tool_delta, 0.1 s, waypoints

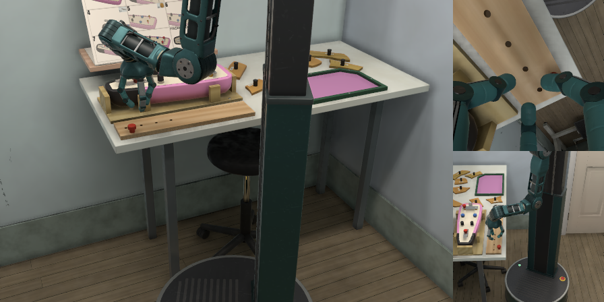R -260 658 1445, 0 100 1, -63 1 -78, 33, tips 0 -25 152, 21 12 152, -22 13 152. Base. Camera 1549, 0 49 87, 100 -1 0

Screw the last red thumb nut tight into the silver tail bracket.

R507545515499500496499t500501501i500499499m500500500 B500500500
